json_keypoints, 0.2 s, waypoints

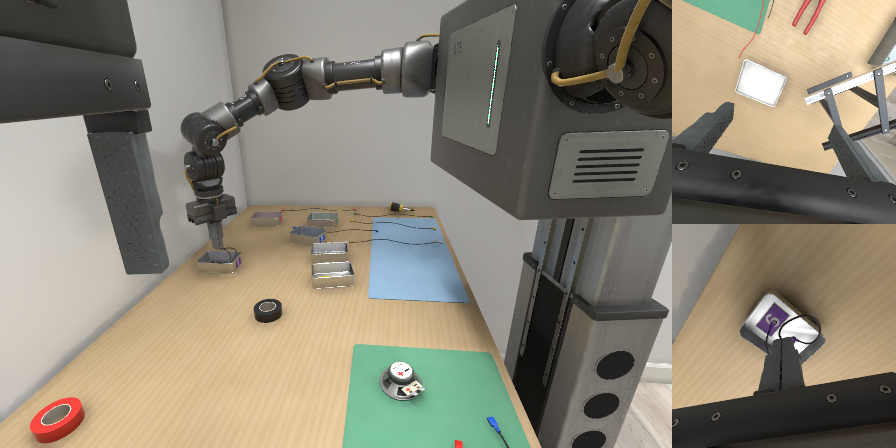R 643 -292 66, 0 0 -100, -71 -70 0, 0. L 448 426 354, 0 0 -100, 0 100 0, 110. Base. Camera 346 537 433, -2 -93 -36, -100 3 -3
{"right": {"points": [642.6, -292.0, 186.1, 649.6, -285.1, 66.1, 635.4, -299.1, 66.1]}, "left": {"points": [448.0, 426.1, 474.1, 447.9, 491.1, 354.1, 447.9, 361.1, 354.1]}, "base": [0.0, 0.0, 0.000]}

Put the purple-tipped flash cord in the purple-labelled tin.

{"right": {"points": [642.9, -291.2, 178.9, 645.9, -281.8, 58.9, 639.8, -300.8, 58.9]}, "left": {"points": [448.0, 426.5, 474.1, 448.0, 491.5, 354.1, 448.0, 361.5, 354.1]}}
